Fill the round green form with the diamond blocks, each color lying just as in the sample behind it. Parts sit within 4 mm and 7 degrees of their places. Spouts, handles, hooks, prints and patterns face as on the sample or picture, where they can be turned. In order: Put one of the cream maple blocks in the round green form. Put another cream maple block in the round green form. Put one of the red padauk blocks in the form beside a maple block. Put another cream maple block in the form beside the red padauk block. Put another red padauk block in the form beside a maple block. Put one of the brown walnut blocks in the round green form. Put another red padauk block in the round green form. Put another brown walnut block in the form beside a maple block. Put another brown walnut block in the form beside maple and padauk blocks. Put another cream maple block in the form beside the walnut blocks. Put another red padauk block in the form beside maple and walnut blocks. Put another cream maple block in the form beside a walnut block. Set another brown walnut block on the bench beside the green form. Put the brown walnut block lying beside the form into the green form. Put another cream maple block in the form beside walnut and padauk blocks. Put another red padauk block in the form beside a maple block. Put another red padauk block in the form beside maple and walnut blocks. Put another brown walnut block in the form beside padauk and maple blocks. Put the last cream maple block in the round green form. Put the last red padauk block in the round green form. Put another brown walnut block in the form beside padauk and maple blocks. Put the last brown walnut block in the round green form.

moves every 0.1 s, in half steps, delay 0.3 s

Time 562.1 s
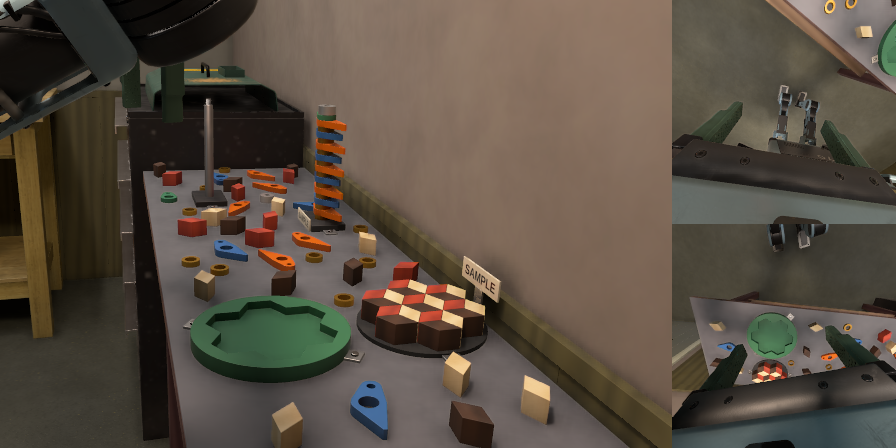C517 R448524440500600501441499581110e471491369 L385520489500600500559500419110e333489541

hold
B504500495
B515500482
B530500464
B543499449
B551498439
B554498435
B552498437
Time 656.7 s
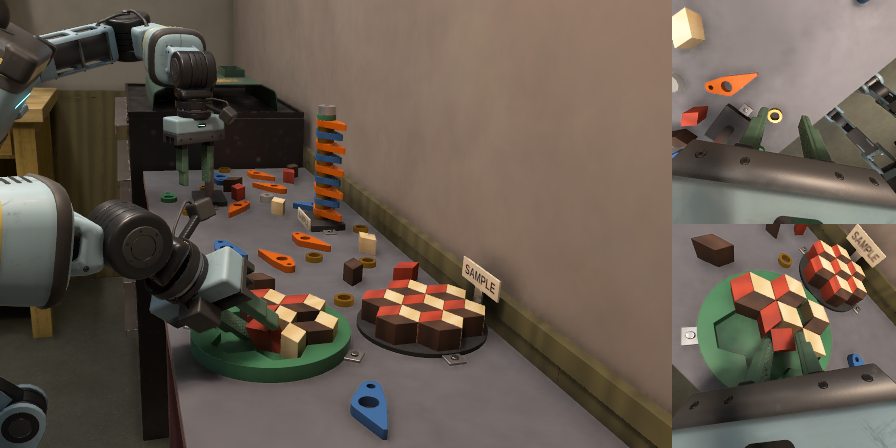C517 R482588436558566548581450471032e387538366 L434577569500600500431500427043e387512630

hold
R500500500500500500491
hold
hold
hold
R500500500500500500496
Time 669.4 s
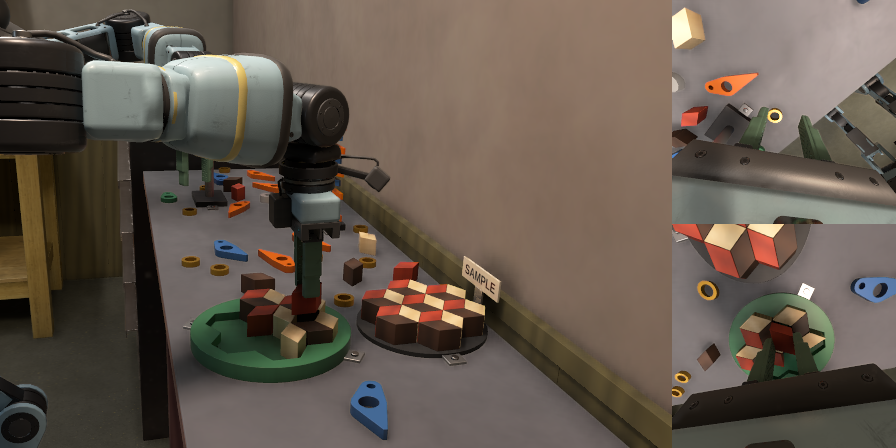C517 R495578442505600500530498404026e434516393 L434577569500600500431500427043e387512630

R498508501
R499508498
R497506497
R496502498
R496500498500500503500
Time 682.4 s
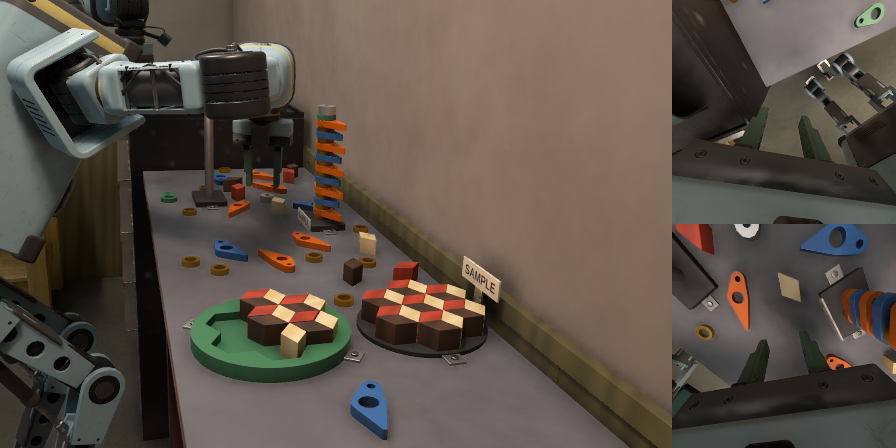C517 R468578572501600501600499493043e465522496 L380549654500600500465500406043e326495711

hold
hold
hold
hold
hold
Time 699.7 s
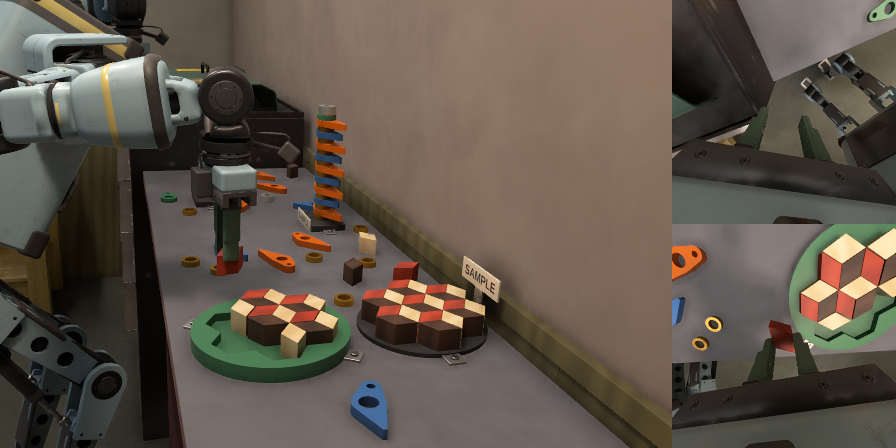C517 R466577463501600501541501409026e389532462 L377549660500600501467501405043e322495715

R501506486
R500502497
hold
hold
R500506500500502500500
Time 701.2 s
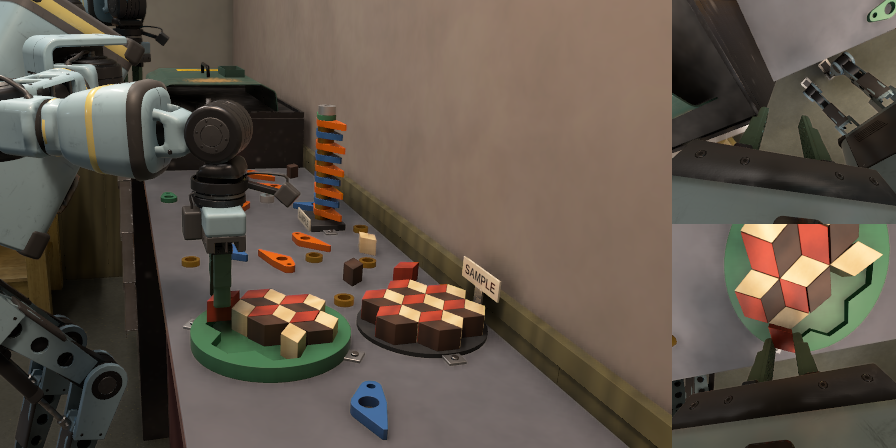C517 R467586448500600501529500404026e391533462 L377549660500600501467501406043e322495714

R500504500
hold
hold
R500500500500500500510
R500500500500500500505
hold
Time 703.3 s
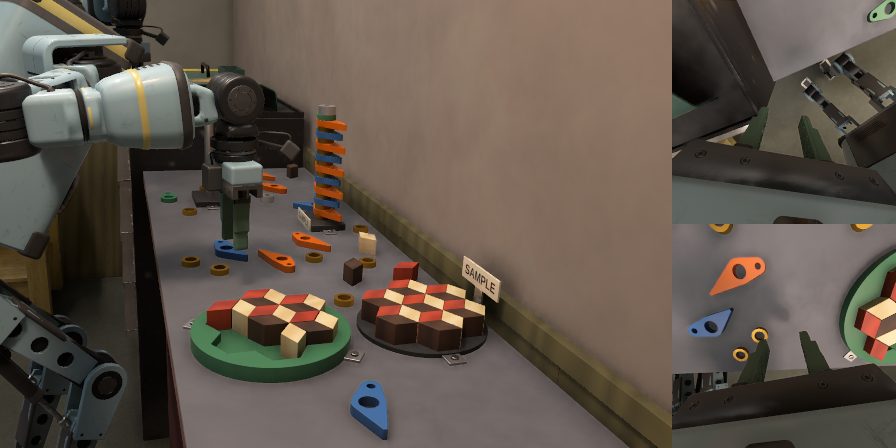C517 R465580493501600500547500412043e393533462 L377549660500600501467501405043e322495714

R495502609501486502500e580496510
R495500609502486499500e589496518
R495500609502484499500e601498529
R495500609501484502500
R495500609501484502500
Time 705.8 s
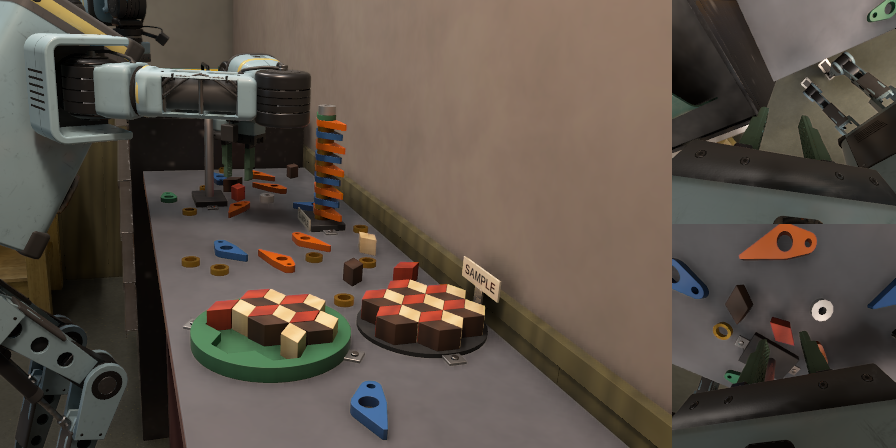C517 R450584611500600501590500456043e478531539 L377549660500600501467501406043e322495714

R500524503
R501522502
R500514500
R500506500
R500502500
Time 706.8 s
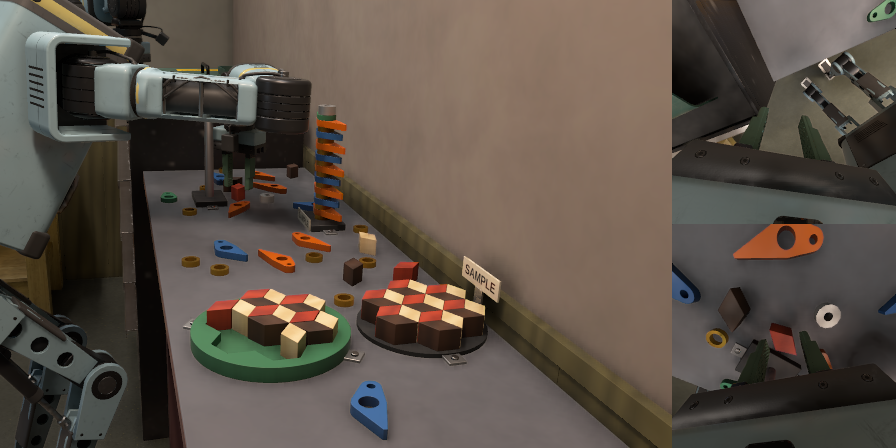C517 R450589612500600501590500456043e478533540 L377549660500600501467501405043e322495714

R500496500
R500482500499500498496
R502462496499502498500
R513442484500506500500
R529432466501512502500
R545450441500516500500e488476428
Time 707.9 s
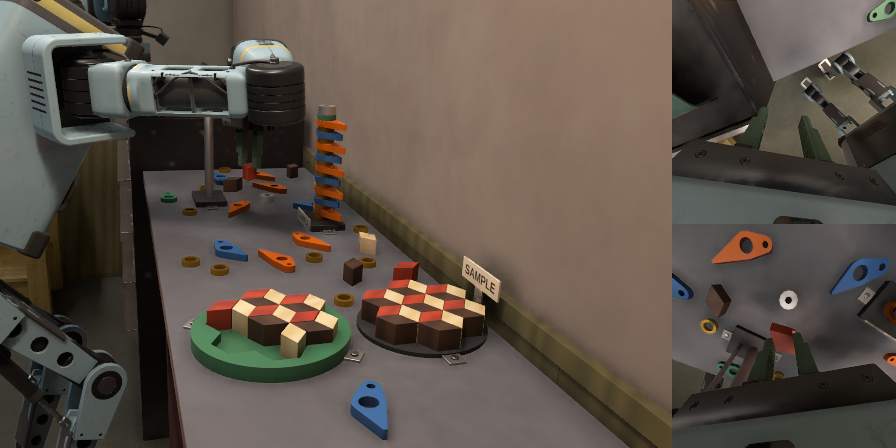C517 R457575602501600501586500448026e476527524 L377549660500600501467501406043e322495715

R506502390499520498500
R505502388497520500500
R503500389498518501500
R503500389500518500500e396516412
R503500389500520500500e388514426
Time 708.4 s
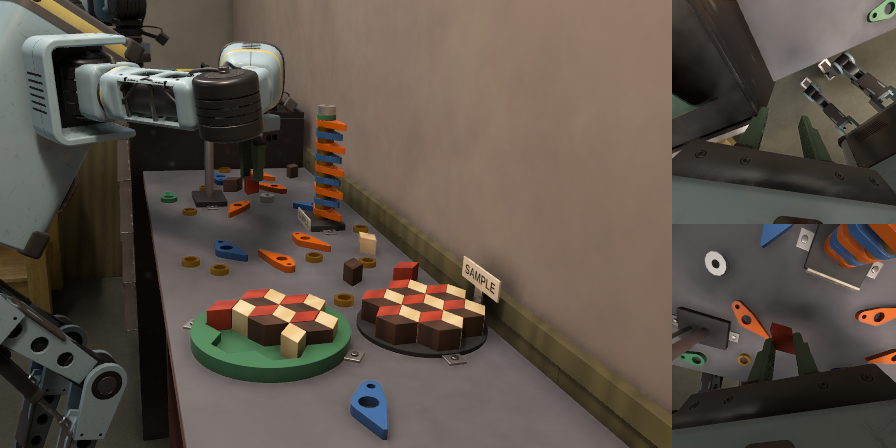C517 R462575570501600502573501432026e460529492 L377549660500600500467500405043e322495715

R502500391500520500500e387516437
R502500391498520501500
R502502391498518501500
R503502389499518498500e391488470
R505500388499520498500
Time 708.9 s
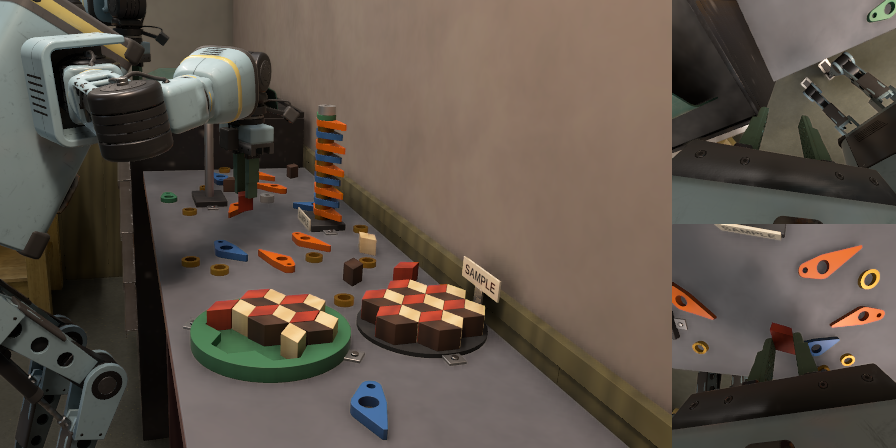C517 R463575539501600502560501420026e430533470 L377549660500600501467501405043e322495715

R506498390499520498500
R509498390500520500500
R509500390498518501500e446504497
R510502392498518501500e458508498
R513502392499516498500e473504501
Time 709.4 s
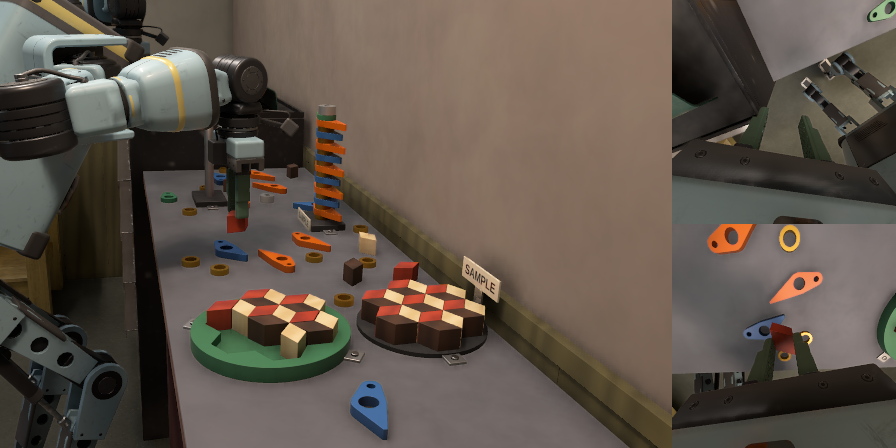C517 R464575509501600502544501410026e402532462 L377549660500600501467501406043e322495714

R517502391499512498500e483498501
R520500391e496496501
R523500392e510496500
R527500393e520498499
R532502397498500501500e536494500
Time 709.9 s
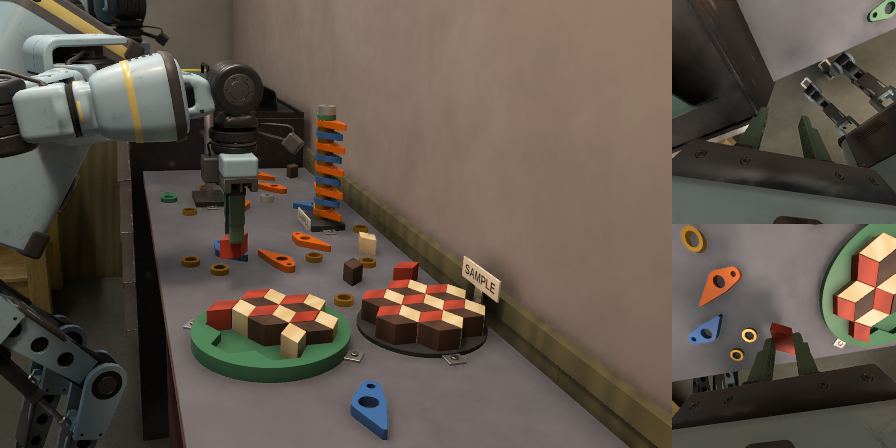C517 R467576479501600502530501405026e392532462 L377549660500600501467501405043e322495715

R539502399e550492501
R545500402497500500500e557490503
R546502411e566490506
R544506424e569492509
R533510445e556500509
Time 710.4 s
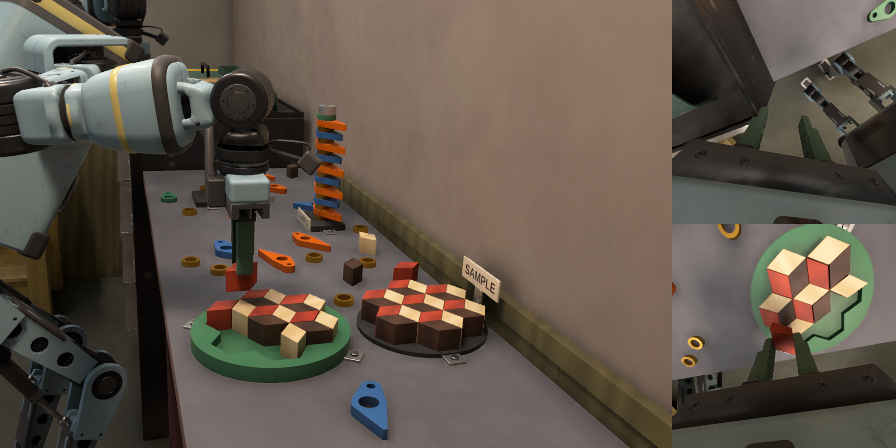C517 R474576450500600502529502404026e399531462 L377549660500600501467501405043e322495715

R520510468
R513506487
hold
hold
hold
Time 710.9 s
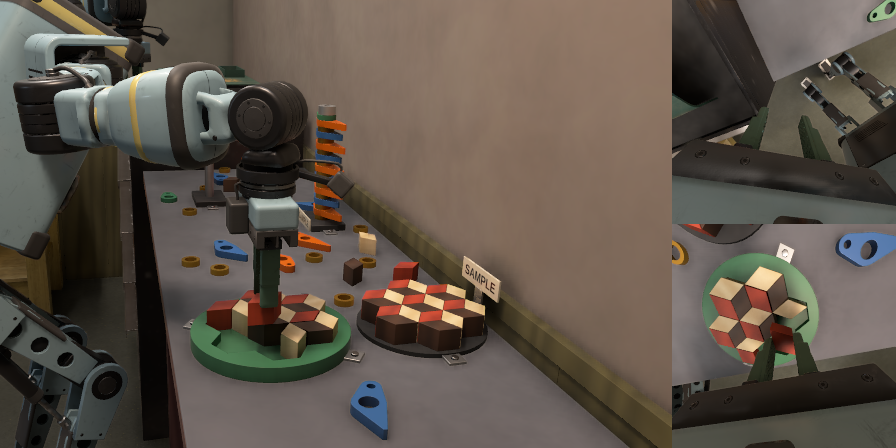C517 R483578431501600501529501404026e413530464 L377549660500600501467501405043e322495715

R500510500
R500518500
R500522500
R501522502
R504520505
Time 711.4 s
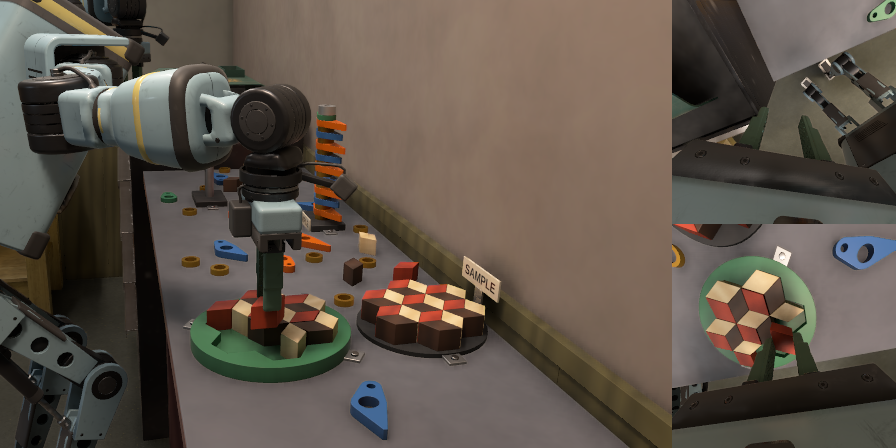C517 R484579431501600501529500404026e414530464 L377549660500600501467501405043e322495714

R507518505
R507514505
R503512503
R501510502
R502510499
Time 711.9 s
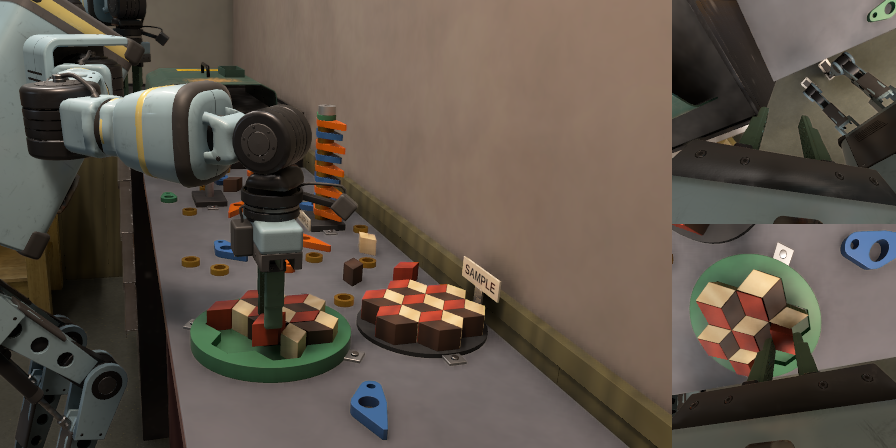C517 R484584432501600501529500404026e414532464 L377549660500600501467501406043e322495714

hold
R503502500
hold
hold
hold
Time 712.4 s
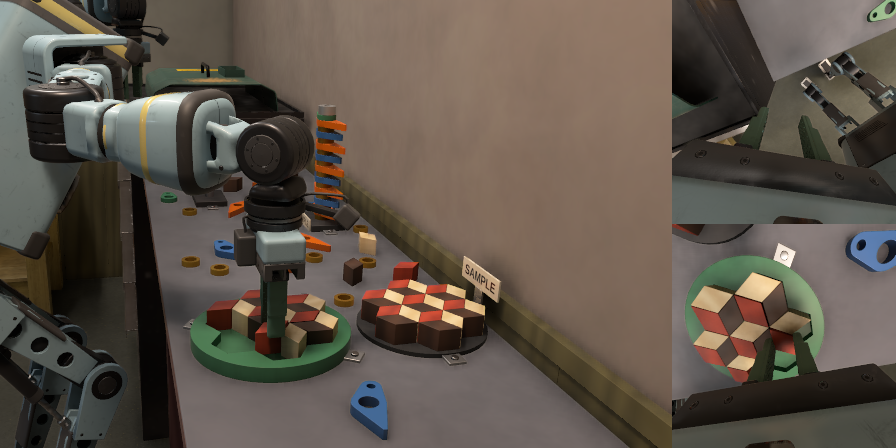C517 R485587432501600501529500404026e415532464 L377549660500600501467501406043e322495714

R499502498500500500510
hold
R500498500
R501484504
R504468515
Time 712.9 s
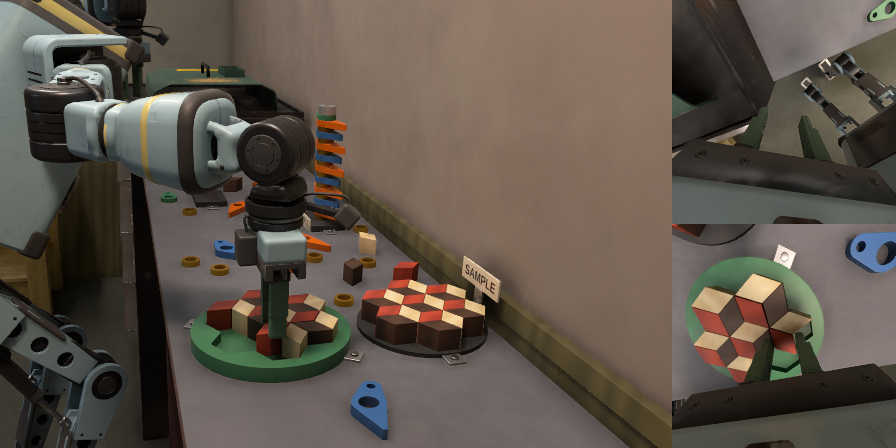C517 R485587432501600501529500404036e415532464 L377549660500600501467501405043e322495714

R510458544500500500493e492496499
R516458574500500500507
R519464593
R519470603501502502500
R517474607e504498502
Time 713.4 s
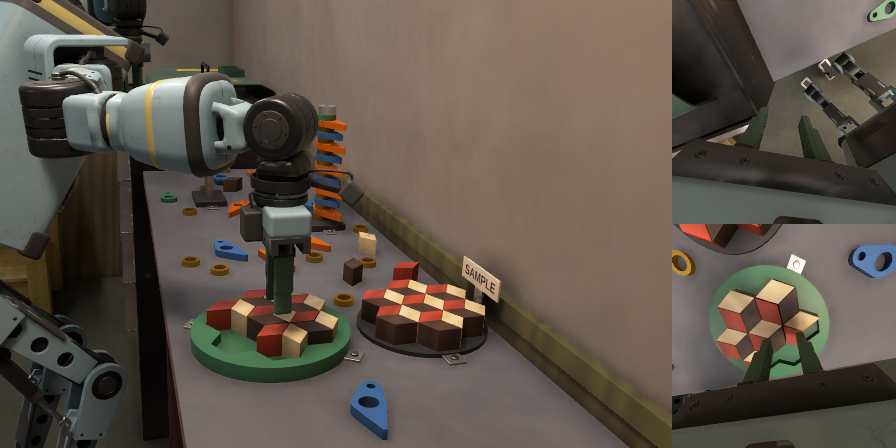C517 R487580439501600501529500404029e414531464 L377549660500600501467501405043e322495714

R517474607
R514472607e517480505
R509472606500502500500e517476505
R504474607
R501472607e525484508
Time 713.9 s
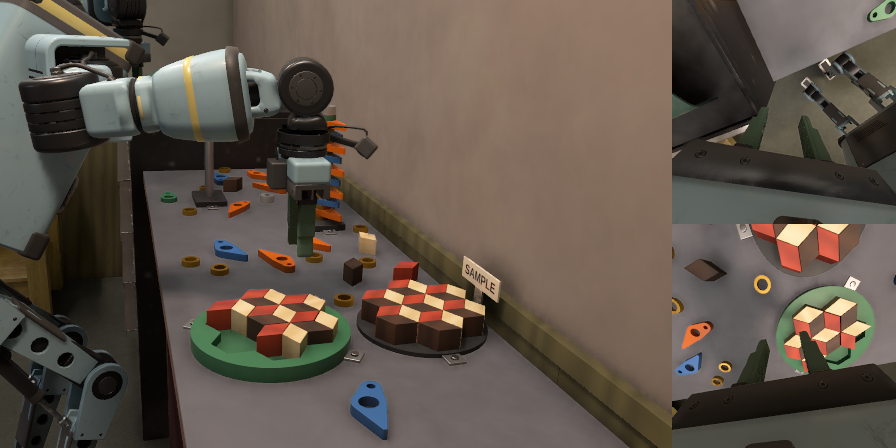C517 R492572467501600501528500404043e415529464 L377549660500600501467501405043e322495714

R499472607503502500500e526478510
R494472607e533486512
R491472607e538484515
R487472605e539484517
R482472605501502502500
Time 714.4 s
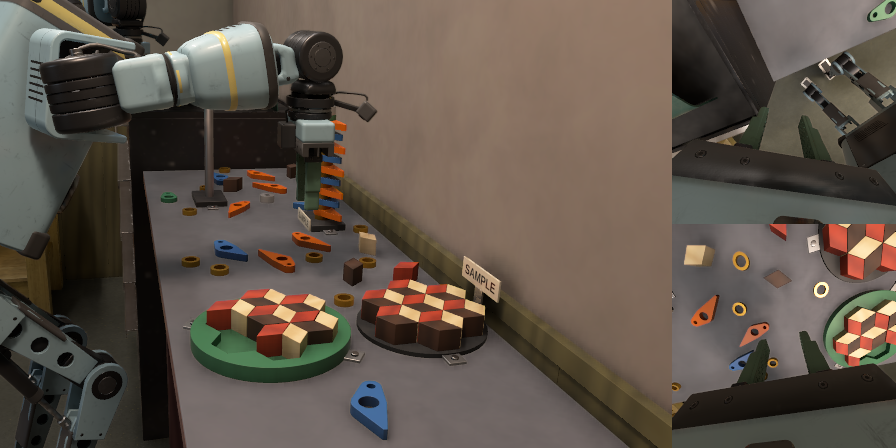C517 R492564496501600501527500404043e421523466 L377549660500600501467501406043e322495714

R476470604
R472470602
R469472602
R465472600500502500500
R463472597
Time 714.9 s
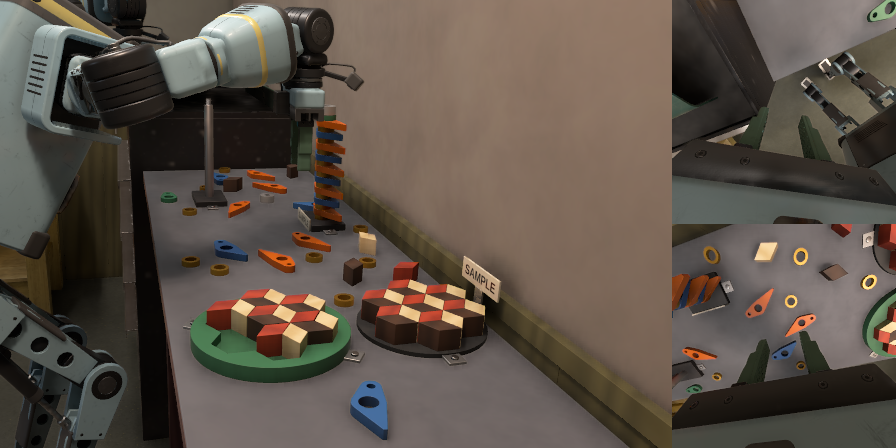C517 R487555525500600501526501403043e433521472 L377549660500600501467501405043e322495714

R464476580
R471482562
R473484555503502500500
R473486550e537508540
R479488540e527494530 Le499496498
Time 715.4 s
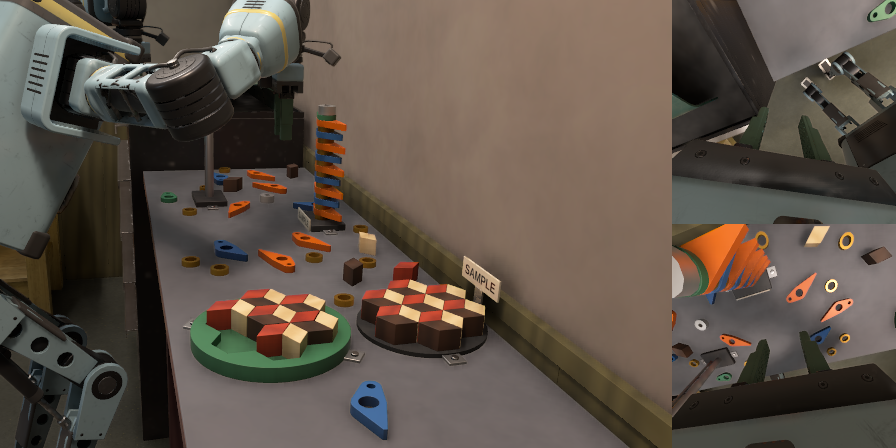C517 R479549548501600501525500403043e450525483 L377549660500600501467501405043e322495714

R481492534e520488525 Le501506502
R479488535e521488529
R479486538e524488532
R480490536e521488532
R470488555500502500500
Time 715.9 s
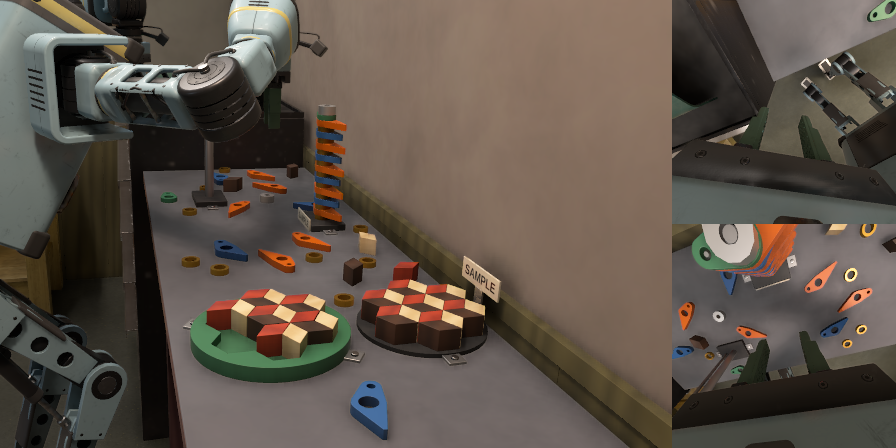C517 R472545561500600502524501403043e459527492 L377549660500600501467501406043e323495715

R456482579
R449482595e547472593
R448486598e535456595
R450490597501502502500e524448594
R451494599e516446593
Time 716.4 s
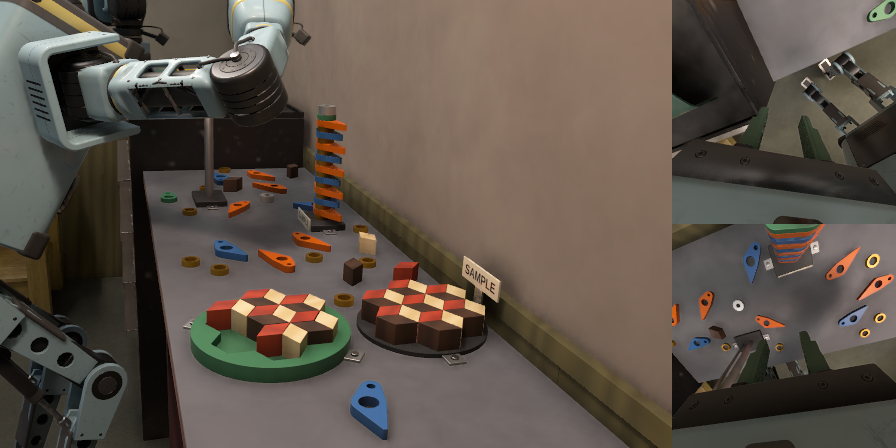C517 R463541577501600501523501403043e468522506 L377549660500600501467501405043e323495715

R454506599e512460598
R457518599500502500500e509474601
R467536596
R475552590
R485572577
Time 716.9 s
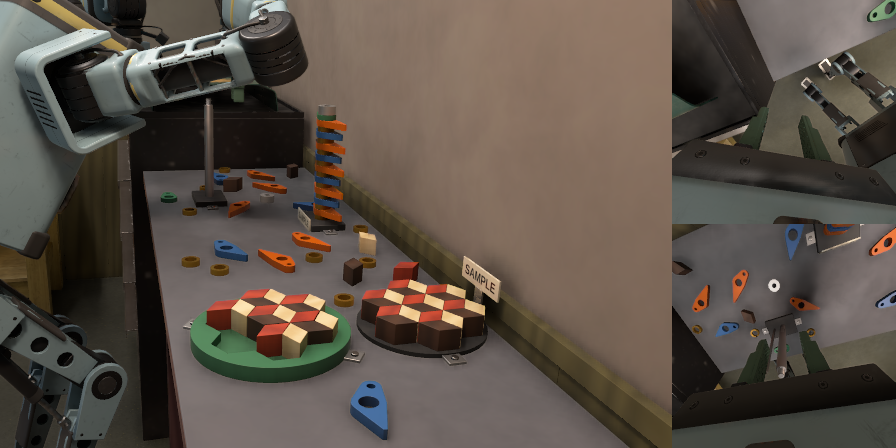C517 R449540604500600501522501403043e475510532 L377549660500600501467501405043e323495715

R492588560503502500500
R497600544
R500606531
R499602518e504546515
R501592507e504546505
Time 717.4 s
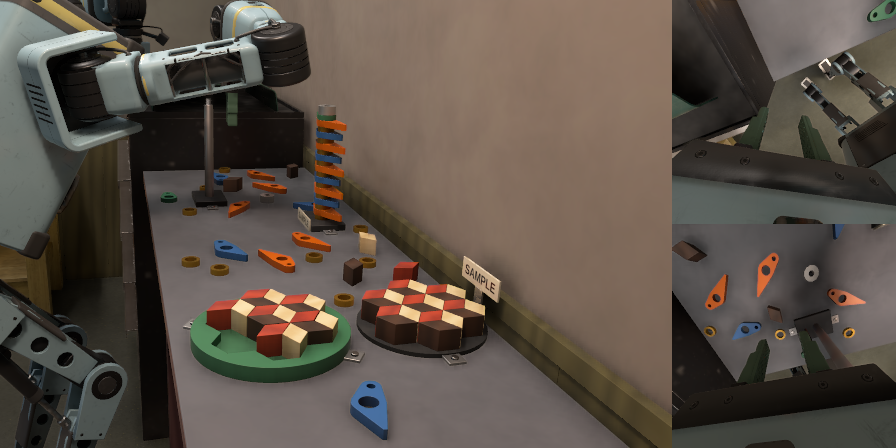C517 R444558626500600501520501402043e476513555 L377549660500600501467501406043e323495715

R501568502500502500500e504544499
R500546500
R500524500
R500506500502500499500
hold
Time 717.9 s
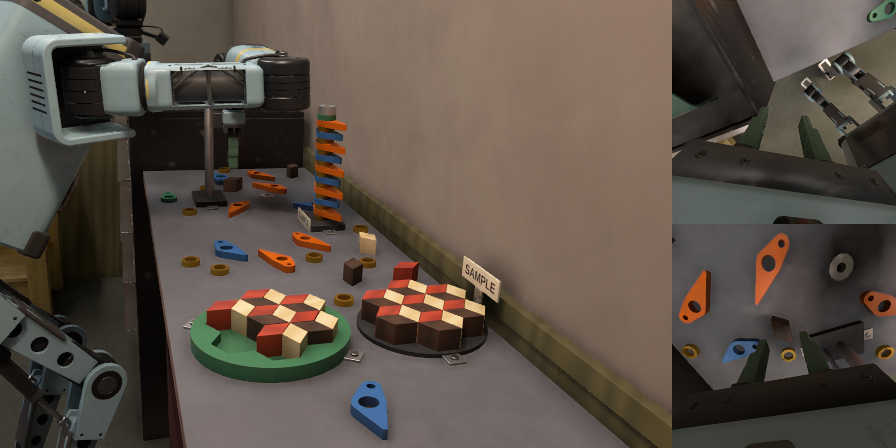C517 R444582629500600501520501402043e477526559 L377549660500600501467501406043e323495715

hold
R501510502
R501520504
R500524503
R500520500
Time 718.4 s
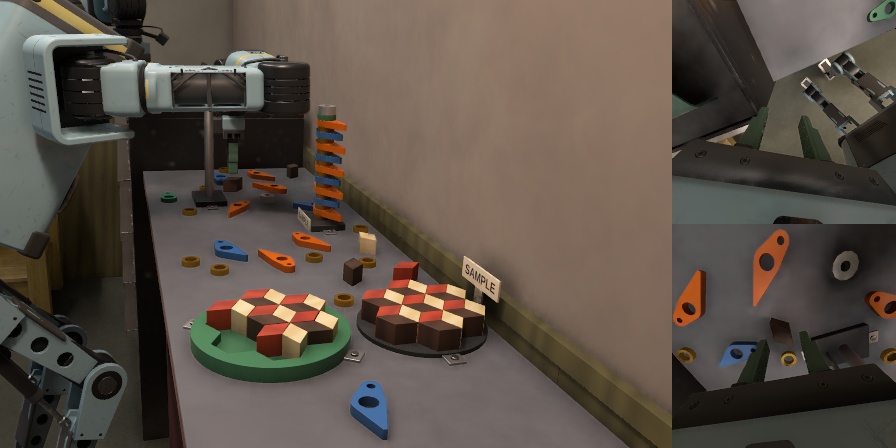C517 R444584629501600501519501402043e478528559 L377549660500600501467501405043e323495715

R500514500
hold
R500502500
R500500500498500501480
hold
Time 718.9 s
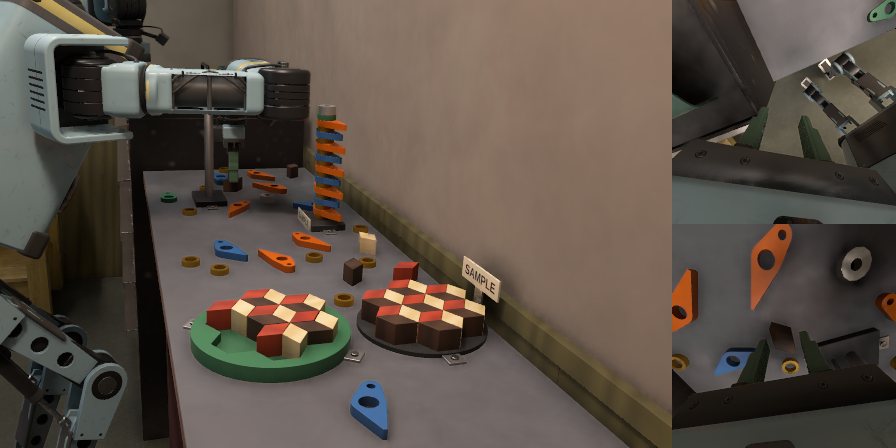C517 R444589630501600501519501402043e478531559 L377549660500600501467501405043e323495715

hold
hold
R500498500
R500482500502500499496
R502462496
R511442478500504500500
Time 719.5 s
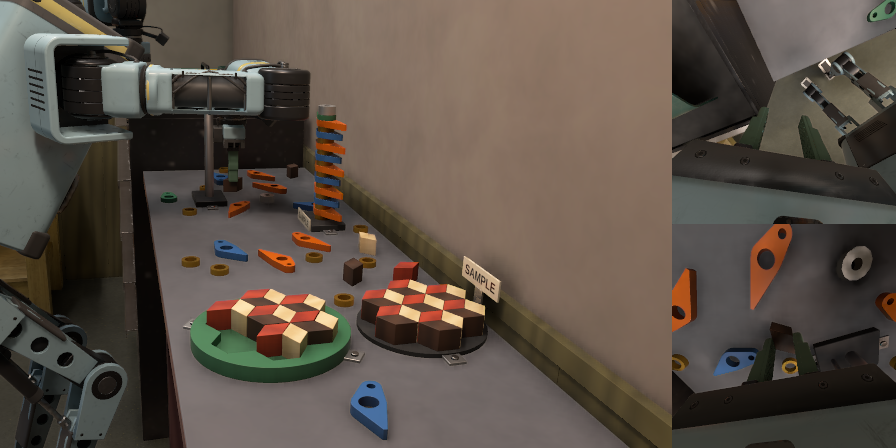C517 R444589630500600500519500402026e478531560 L377549660500600501467501405043e323495715

R520434458498510501500
R534450434498512501500
R540474416500514500500
R539492405500514500500e496496387
R535498400500514500500e487498385
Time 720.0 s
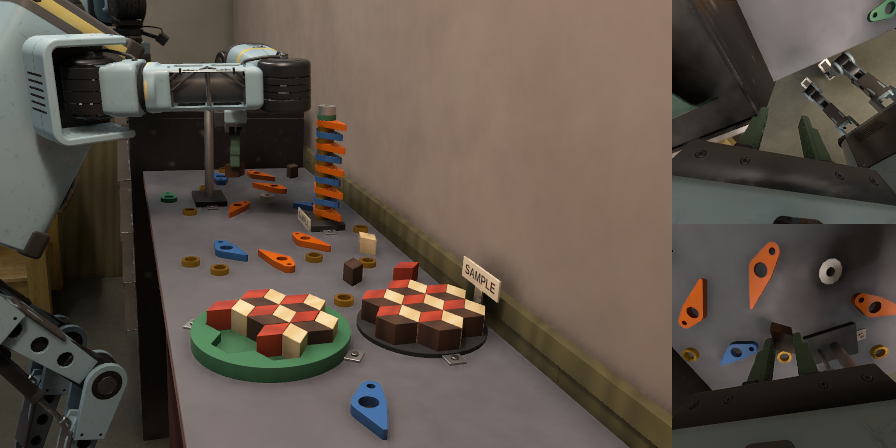C517 R446580626501600501517501402026e478526554 L377549660500600501467501406043e323495715

R529500399498514501500
R525500400498514501500
R521502398500514500500
R517502397499514498500
R514500396499514498500
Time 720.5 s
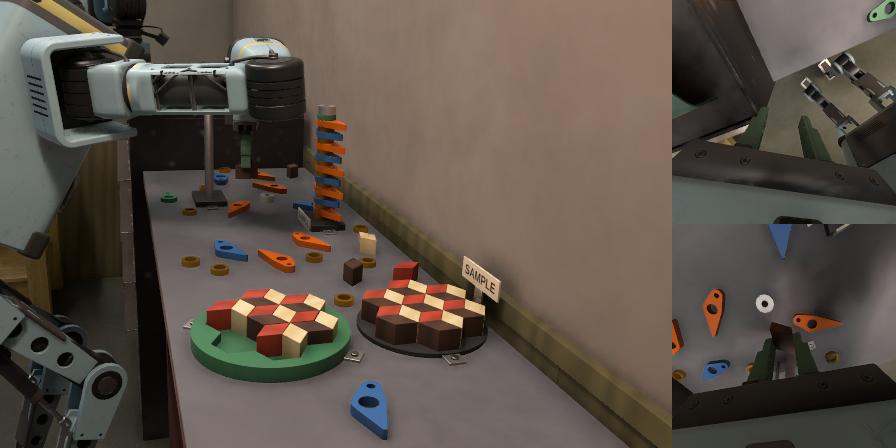C517 R456574599500600501503501400026e476526524 L377549660500600501467501406043e322495715

R512500397498514501500
R511500396498514501500
R510500394500514500500
R508500396500514500500e404514413
R507500397500516500500e400520427
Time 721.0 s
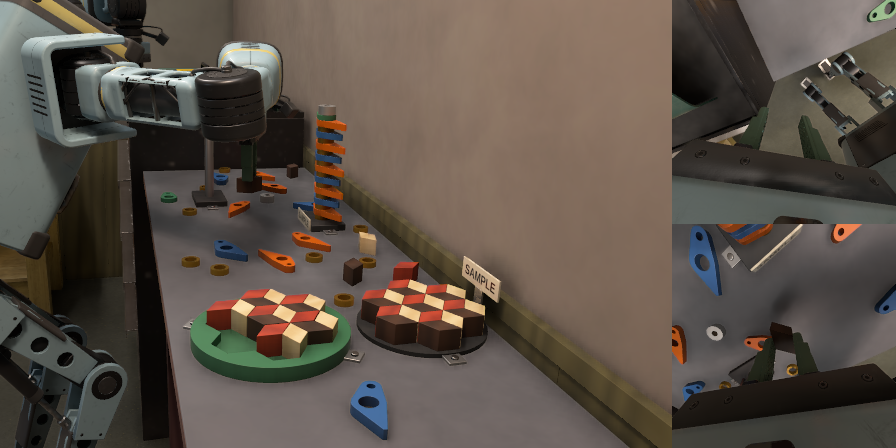C517 R461575571500600501489502401026e461529494 L377549660500600500467500406043e322495715

R505502395497516500500e397522436
R504502394497514500500
R505500395500514500500
R505500395500514500500e400496468
R505500395499514498500e407490477
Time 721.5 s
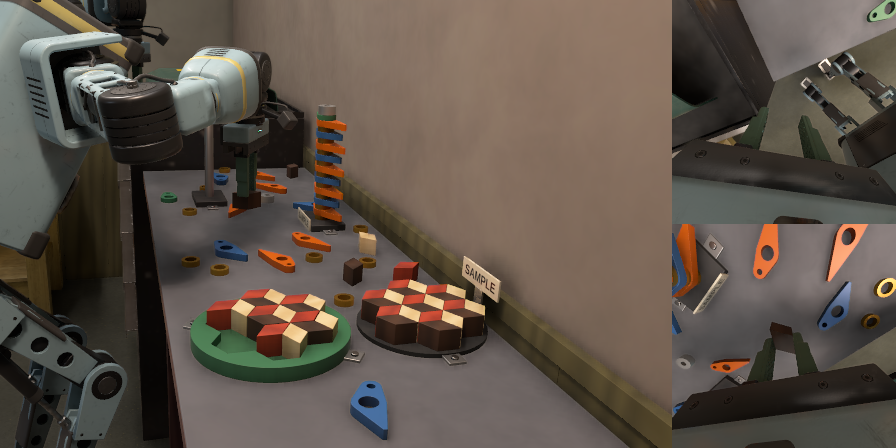C517 R463575542500600502476502403026e433533471 L377549660500600500467500406043e323495715

R505500395497514500500e414480482
R505500395498514501500e422470489
R505500395500514500500e431484494
R507500397499514498500e443500497
R508502396499516498500
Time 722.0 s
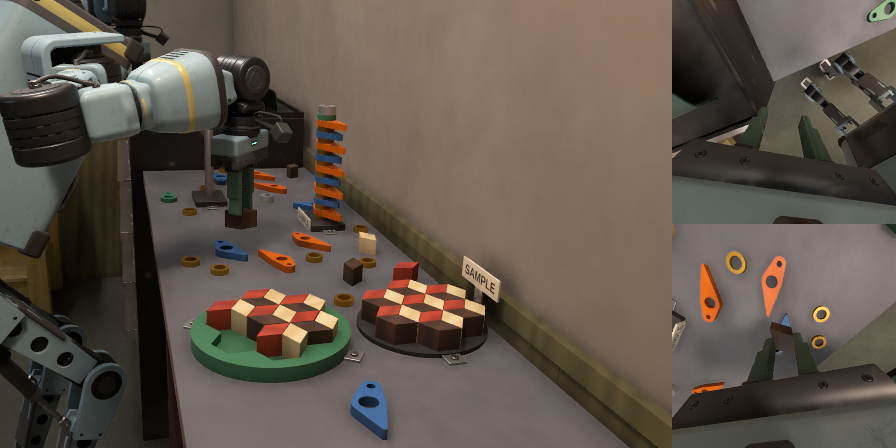C517 R464575513501600501463501407026e406533463 L377549660500600501467501405043e323495715

R508502396500516500500
R507500397498514501500e477500500
R507500397497514500500e486502501
R508502396499514498500e493500501
R511500396500514500500e500498500
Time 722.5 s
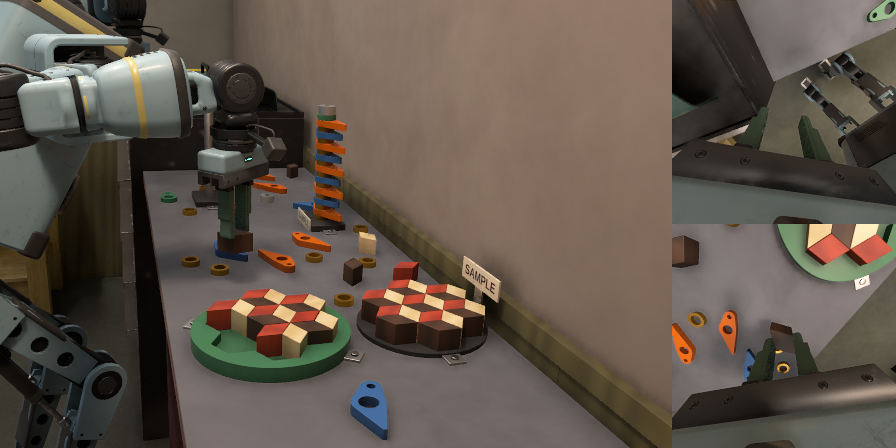C517 R466576484501600502450502413026e392530462 L377549660500600501467501405043e322495715

R512502397498514501500e510496500
R512504403497514500500e517498499
R511506414497514500500e520498499
R509508438497512500500
R507510464500508500500
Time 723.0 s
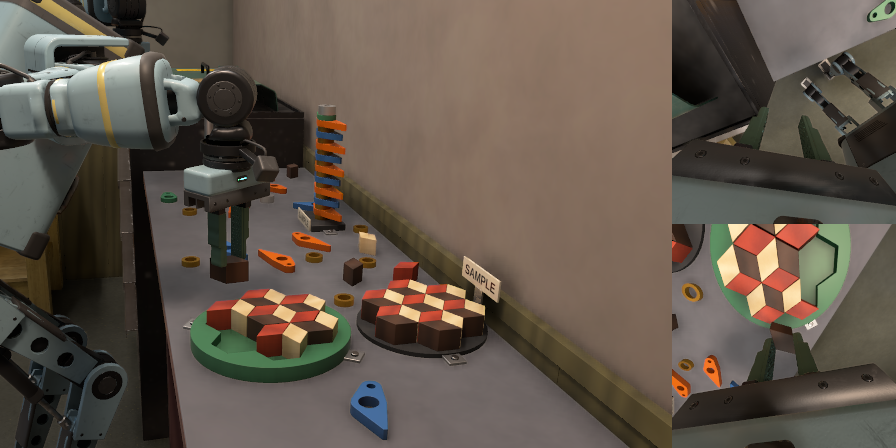C517 R468576456501600502439502421026e391530462 L377549660500600501467501405043e322496715

R503506485500504500500
hold
R501500502
hold
R500502500
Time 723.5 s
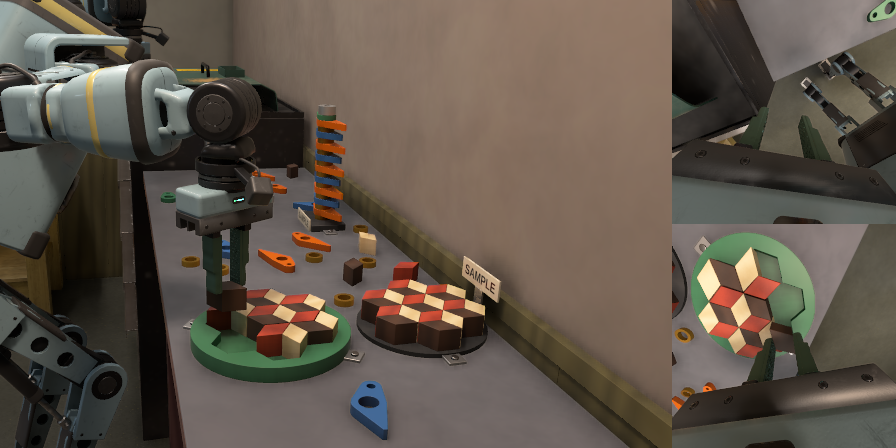C517 R470578441501600501432501427026e395530462 L377549660500600501467501405043e323495715

R498508501
R498514501
R500520500
R500522500
R501520502
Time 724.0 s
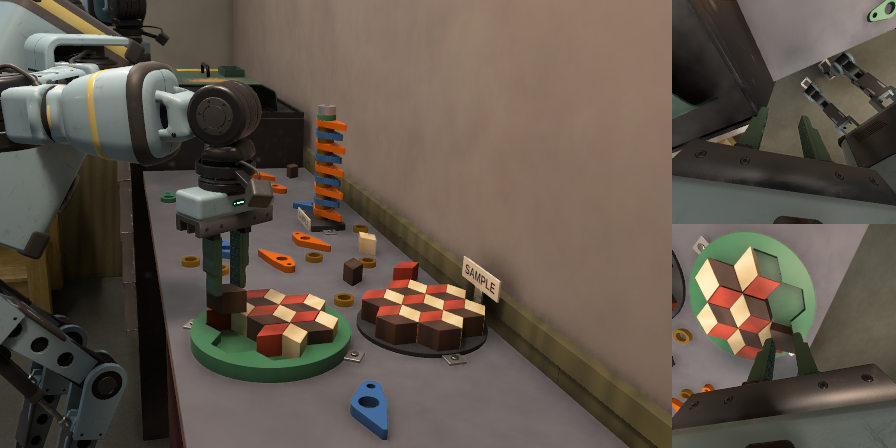C517 R470579441501600501432501427026e395530462 L377549660500600501467501405043e323495715

R503516503
R503514503
R500514500e500512500
R498512501
R497512500
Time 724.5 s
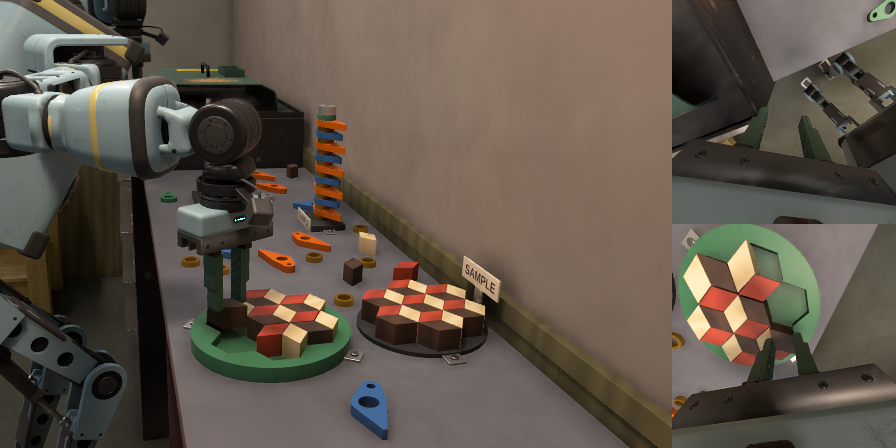C517 R470584442501600501432501427026e395531462 L377549660500600501467501406043e323495715

hold
R500502500
hold
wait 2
R500502500500502500510
hold
